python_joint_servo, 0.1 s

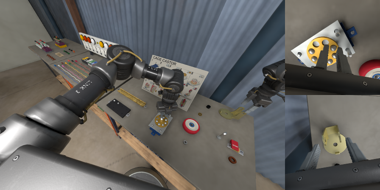R joints 101 31 -140 37 -68 40 18, 636 -534 108, 0 0 -100, -99 15 0, 60. L joints 97 -8 -110 84 -70 9 22, 489 -39 59, 0 0 -100, 35 -94 0, 19. Torso joints 739. Base. Camera 129 18 596, 68 16 -72, 23 -97 0
right.servo_j([1.758, 0.549, -2.442, 0.644, -1.186, 0.701, 0.318])
right.gripper.move(0.060)
left.servo_j([1.694, -0.135, -1.925, 1.461, -1.218, 0.161, 0.387])
left.gripper.move(0.019)
torso.move(0.739)
base.move(0.000, 0.000, 0.000)

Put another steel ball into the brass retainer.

right.servo_j([1.760, 0.548, -2.441, 0.646, -1.188, 0.698, 0.319])
left.servo_j([1.726, -0.028, -1.907, 1.561, -1.234, 0.159, 0.392])
left.gripper.move(0.027)
